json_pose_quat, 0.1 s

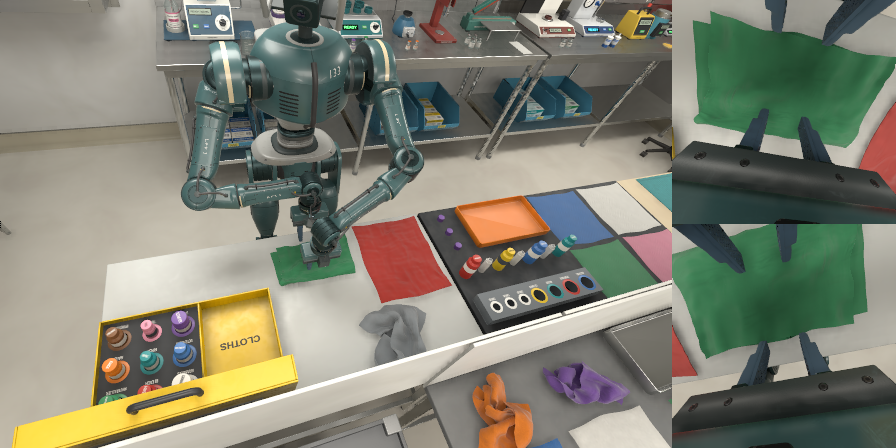R 318 -35 42, 14 -1 -99, -1 -100 1, 42. L 426 -35 36, -14 2 -99, 2 100 2, 42. Base. Camera 961 -267 961, -57 28 -77, 30 94 13
{"right": {"position": [0.318, -0.035, 0.042], "rotation": [0.003, 0.997, -0.003, 0.071], "gripper": 0.042}, "left": {"position": [0.426, -0.035, 0.036], "rotation": [0.069, -0.009, -0.998, -0.009], "gripper": 0.042}, "base": [0.000, 0.000, 0.000]}

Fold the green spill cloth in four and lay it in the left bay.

{"right": {"position": [0.318, -0.035, 0.043]}, "left": {"position": [0.425, -0.034, 0.032]}}
